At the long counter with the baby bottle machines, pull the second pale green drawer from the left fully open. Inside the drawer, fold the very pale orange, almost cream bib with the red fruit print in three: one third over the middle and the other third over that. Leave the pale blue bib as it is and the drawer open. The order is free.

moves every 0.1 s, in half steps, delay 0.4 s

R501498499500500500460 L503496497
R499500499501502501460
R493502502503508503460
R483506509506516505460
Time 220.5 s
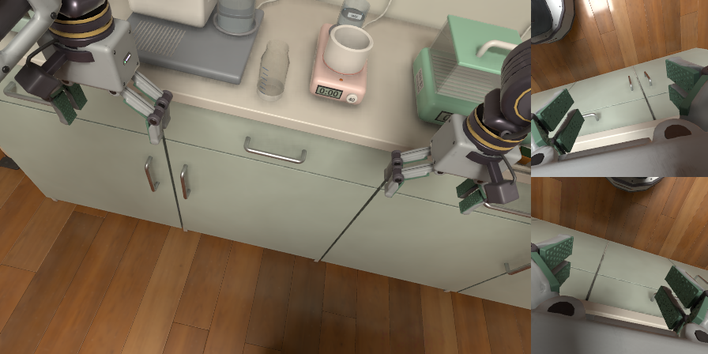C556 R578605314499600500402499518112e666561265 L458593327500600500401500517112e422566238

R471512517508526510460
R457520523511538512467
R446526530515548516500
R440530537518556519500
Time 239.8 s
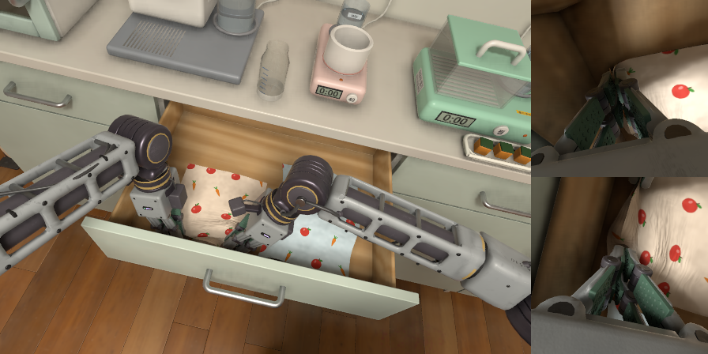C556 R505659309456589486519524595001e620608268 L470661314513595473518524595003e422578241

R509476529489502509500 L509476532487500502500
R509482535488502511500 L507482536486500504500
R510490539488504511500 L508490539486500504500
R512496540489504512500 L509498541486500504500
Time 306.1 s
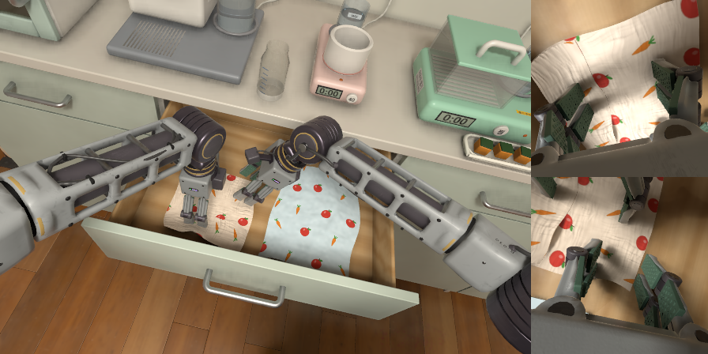C556 R510661346454588508518501598056e606599268 L484666335501600497519502598095e431574257

L494478471503500494483
L491472471501500493500
L490466478498500493483
R503496497 L489460506495500490500
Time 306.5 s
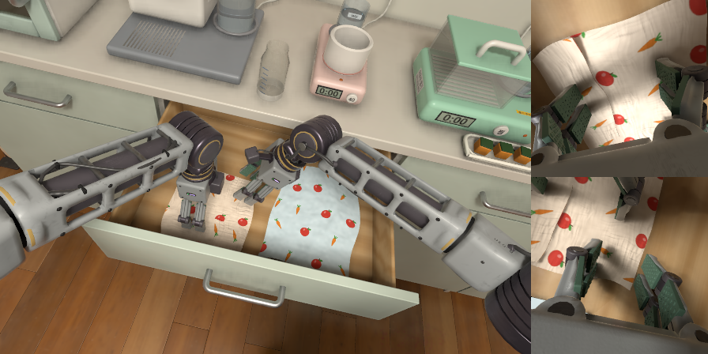C556 R510661346454588507518501598056e605599268 L483664332503600501519499598089e428575252

R503492497 L486462536494500489489
R498488493 L486478569494500486500
R495484490 L487500588496500486500e540484572
R494488489 L493512588498500487500
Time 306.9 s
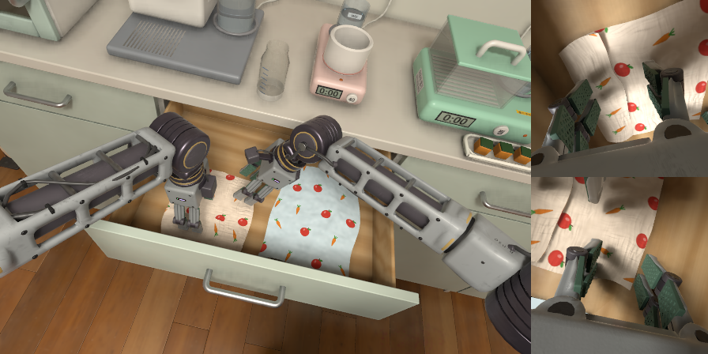C556 R510661346454588508518501598056e605599268 L481658329509600500519498598064e424576246

R494492489 L495516571500500492500
R497492492 L498516541
R498494493 L499510516
L500504503
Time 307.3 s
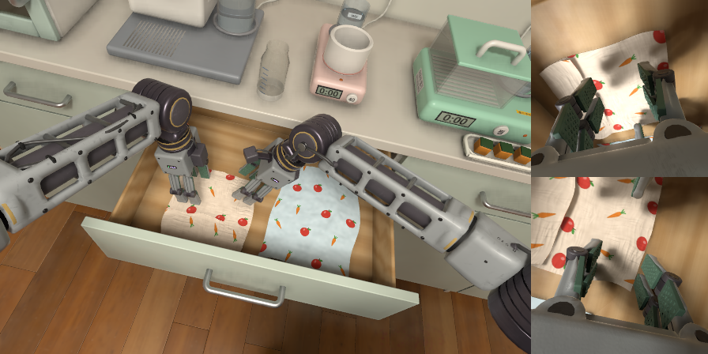C556 R509659345454588508518500598056e607599268 L478657346519598496519500598059e431573257

hold
hold
hold
R501502496 L496502496
